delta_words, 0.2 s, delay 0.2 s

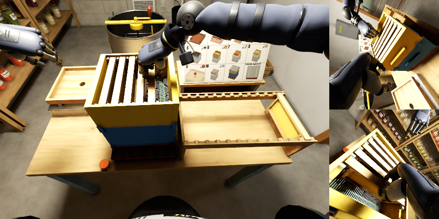R -45 365 408, -3 98 17, -100 -2 -5, 7, tips 15 31 124, 15 63 125, 6 45 64, -10 42 56, -22 42 51. L -352 301 392, -2 91 42, -100 0 -5, 22, tips 15 -21 124, 15 -73 126, 6 -44 74, -10 -40 66, -22 -39 59. Base. Camera 703, 0 81 59, 100 0 0

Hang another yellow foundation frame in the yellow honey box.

R right 0 tipaway 0 close 2t500499500i500500500m500500500r500500500l500500500 L right 0t500500500i500500500m500500500r500500500l500500500 B500500500
